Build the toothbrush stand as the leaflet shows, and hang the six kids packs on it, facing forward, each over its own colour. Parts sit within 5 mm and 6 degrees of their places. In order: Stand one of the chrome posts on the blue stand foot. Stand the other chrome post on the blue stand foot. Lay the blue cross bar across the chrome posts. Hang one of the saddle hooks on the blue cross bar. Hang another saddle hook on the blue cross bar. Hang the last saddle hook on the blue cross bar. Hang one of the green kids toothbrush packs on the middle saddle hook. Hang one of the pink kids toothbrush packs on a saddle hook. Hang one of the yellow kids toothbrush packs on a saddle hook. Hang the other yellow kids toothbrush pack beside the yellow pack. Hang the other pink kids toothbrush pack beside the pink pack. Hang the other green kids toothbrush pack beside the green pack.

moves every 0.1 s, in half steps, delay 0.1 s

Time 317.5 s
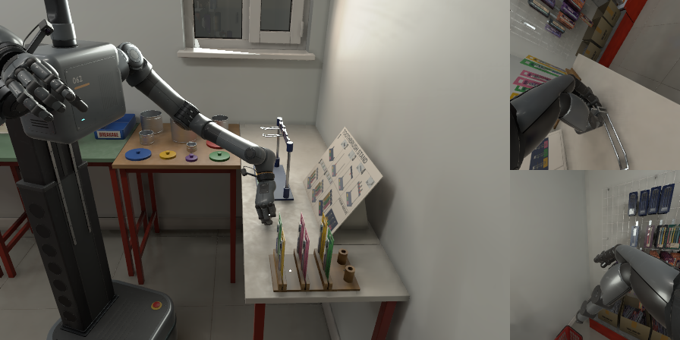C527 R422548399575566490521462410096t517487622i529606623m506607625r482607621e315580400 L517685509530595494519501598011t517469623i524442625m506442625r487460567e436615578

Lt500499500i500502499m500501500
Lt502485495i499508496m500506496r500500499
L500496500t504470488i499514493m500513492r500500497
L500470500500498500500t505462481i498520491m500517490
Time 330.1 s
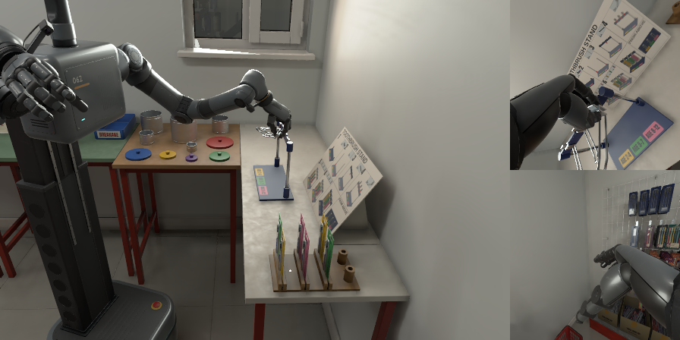C527 R422548399575566489521462410096t517487622i529606623m506607625r482607621e314580400 L527620561499595530400497504001t515461622i525441625m506446622r487458557e432614591

L553494536502468500500
L533514519502484500500
L516516507502494500500t509469483i498526487m500510495r500499500
Lt509471485i498525488m500508496
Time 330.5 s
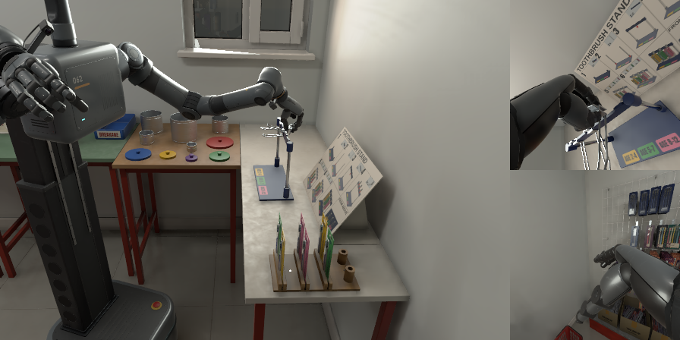C527 R422548399575566489521462410096t517487622i529606623m506607625r482607621e314580400 L536620567492595530401497484001t515461622i525441625m506446622r487458557e441607586

L500500500t508478490i498521490m500505498r500499499
Lt507479491i498521491m500504498
L498500496
L483494475498504500500
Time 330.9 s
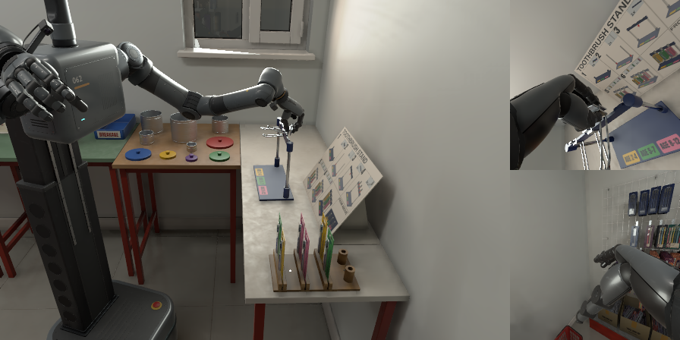C527 R422548399575566490521462410096t517487622i529606623m506607625r482607621e314580400 L537620567492595530401497484002t516462622i525440625m506446623r486457556e441607585

L466490453498508500500
L453492430498516500500
L447500416498522498500
L451520412496532498500
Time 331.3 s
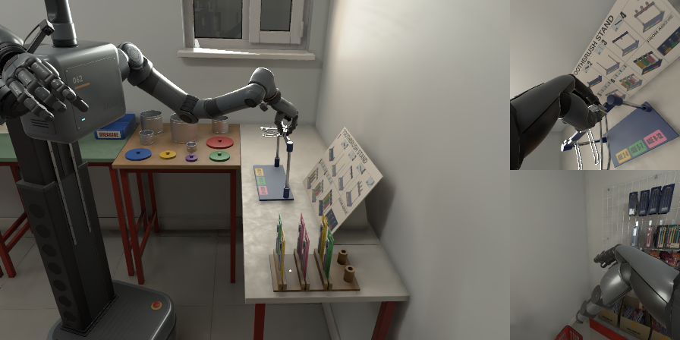C527 R422548399575566490521462410096t517487622i529606623m506607625r482607621e314580400 L529619555496596529400498493002t516462622i525440625m506446623r486457556e439610584

L459542416492540500500i498522490
L473564427490548500500t507475489i498524489m500505498e463526515
L486580437490554500500t507471486i498525488m500507497
L492590444490560502500t508468483i498527486m500509495r500500501
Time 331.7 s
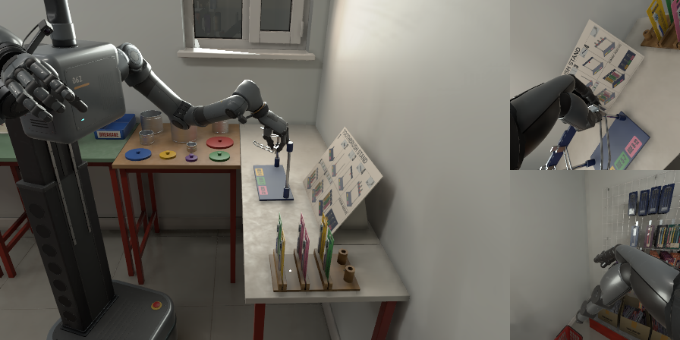C527 R422548399575566490521462410096t517487622i529606623m506607625r482607621e314580400 L521629538506597524403500525002t516462622i525441625m506446623r486457556e432617584

L494594446488564502500
L494590448486568503500m500508496
L494584450486568505500m500507496
L496580452486568505500
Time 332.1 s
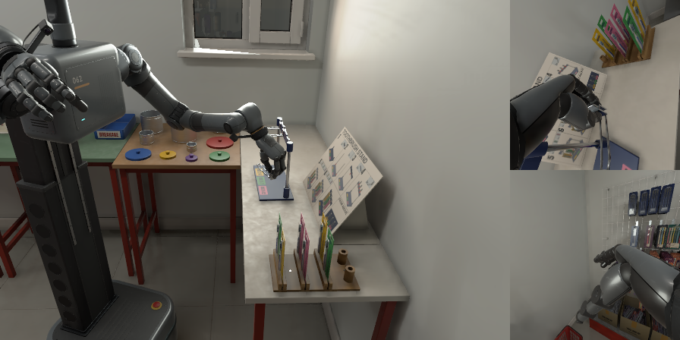C527 R422548399575566490521462410096t517487622i529606623m506607625r482607621e314580400 L520648525513599511426502568001t516461622i525441625m506447622r486457557e426619588

L498578452488570506500
L498574454488568508500
L498570458490564510500
L499564468492548508500
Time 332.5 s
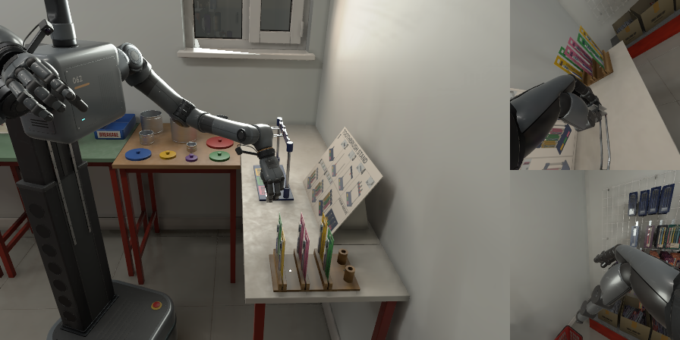C527 R422548399575566489521462410096t517487622i529606623m506607625r482607621e314580400 L519666513510599497469506595001t516461622i525441625m506447622r486457557e432616587

L499556480494530504500
L498550490498516502500
L500542498
L500538502
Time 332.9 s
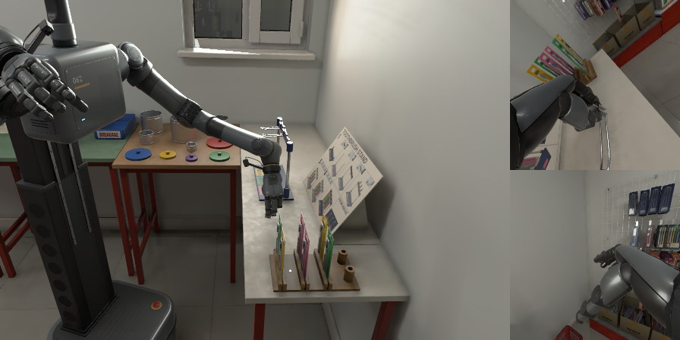C527 R422548399575566489521462410096t517487622i529606623m506607625r482607621e314580400 L518678509506600493489508599001t516461622i525441625m506447622r486457557e439613577

L500532502t508475489i498525488m500504499r500500499
L500520502t507479492i498523490m500501500
Lt507479491i498523489
L500500500
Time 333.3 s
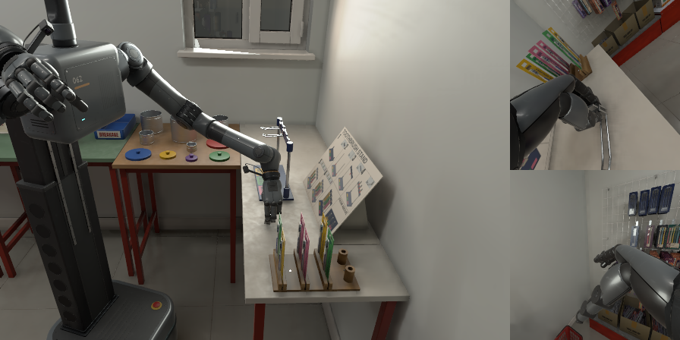C527 R422548399575566490521462410096t517487622i529606623m506607625r482607621e314580400 L518684509506600493489508599002t516462623i525441625m506447623r486457556e439613574

hold
hold
L500504500
L500508500
L500508500
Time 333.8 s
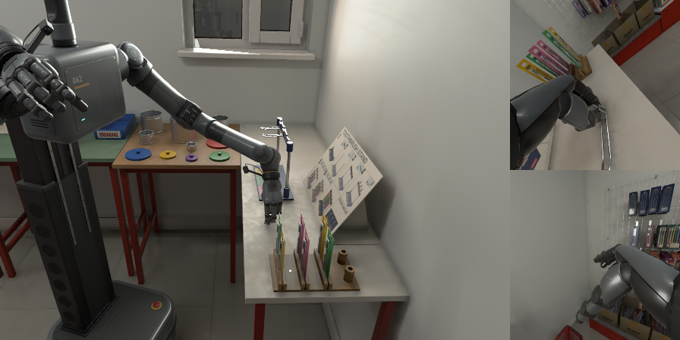C527 R422548399575566490521462410096t517487622i529606623m506607625r482607621e314580400 L518684509506600493489508599002t517462622i525441625m506446623r486457556e439613574

L500508500498500500500
L500512502t507476490i498524489m500502499
L500498500t507473487i498525487m500504498
L500498500502500500500
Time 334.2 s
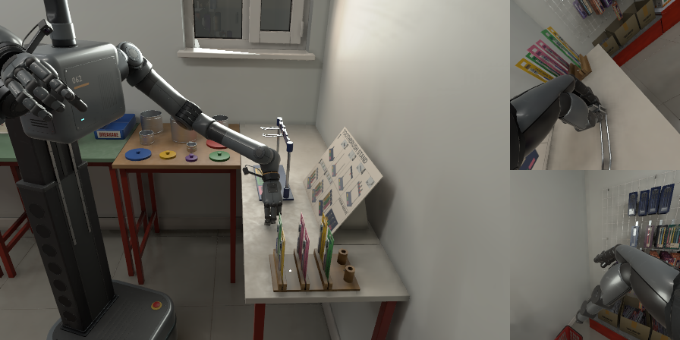C527 R422548399575566490521462410096t517487622i529606623m506607625r482607621e314580400 L518685509507599492489509599002t516462622i525441625m506447623r486457556e439613573

hold
hold
hold
hold
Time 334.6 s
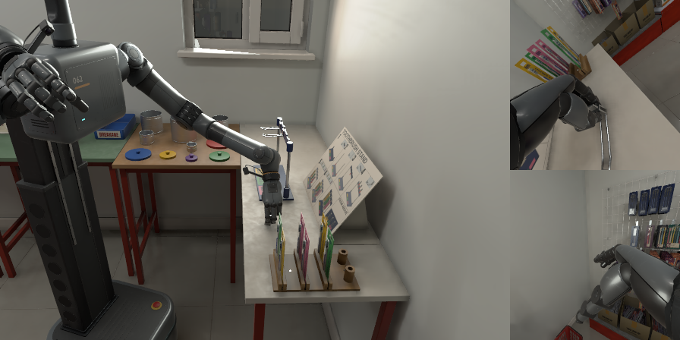C527 R422548399575566490521462410096t517487622i529606623m506607625r482607621e314580400 L518685509507599493489508599002t516462622i525441625m506447623r486457556e439613573

Lt504486495i499514495m500502499
L500498500t499500500i500501500m500501500
Lt500501500i500499500m500499500
L500498502t500501500i500499500m500498500
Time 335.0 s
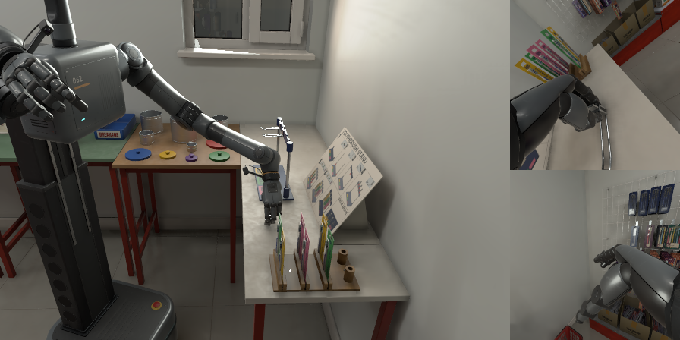C527 R422548399575566490521462410096t517487622i529606623m506607625r482607621e314580400 L518685509507599493489508599003t516463623i525440625m506447623r486457556e439613574

Lt501501500i500498500m500497500
Lt500502499i500498499m500497500
Lt501509500i501492499m500489501r500502504
Lt500511500i501490499m500486501r500501505
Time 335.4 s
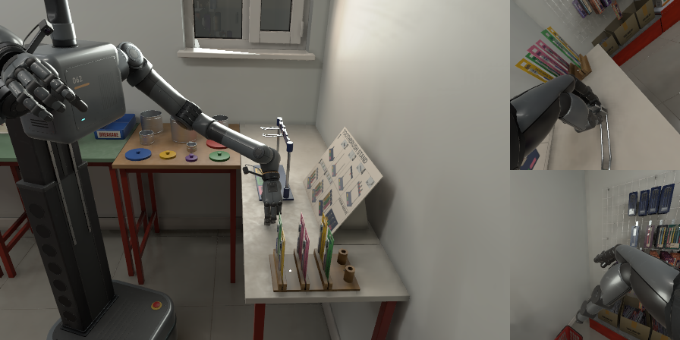C527 R422548399575566490521462410096t517487622i529606623m506607625r482607621e314580400 L518685509507599493489508599008t516465623i525438625m506444623r486457556e439613574

Lt500509501i501493500r500501505
Lt500505501m500494501r500501506
L500496500
L500472500r500501504
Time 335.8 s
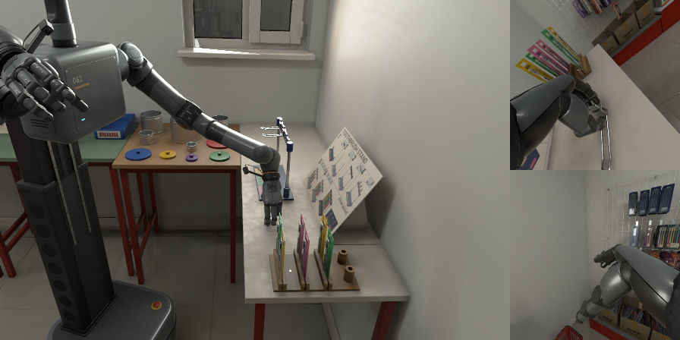C527 R422548399575566490521462410096t517487622i529606623m506607625r482607621e314580400 L518685509507599493489508599030t516476623i526429624m506430624r487459562e439613574

L500448500500502500500i500501500
L496444500500510492500
L492456500503518484500r500500501
L488470500503524480500
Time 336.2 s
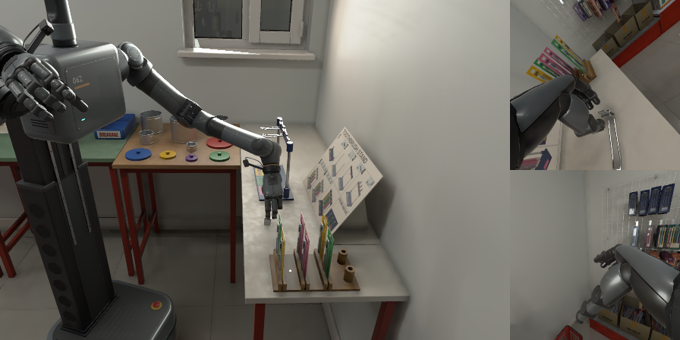C527 R422548399575566490521462410096t517487622i529606623m506607625r482607621e314580400 L518676509509599492492508599031t516477624i526429624m506430625r487460566e438613578

L488476500503526478500
L488478500505524478500
L486478499507522482500
L488482500507516486500
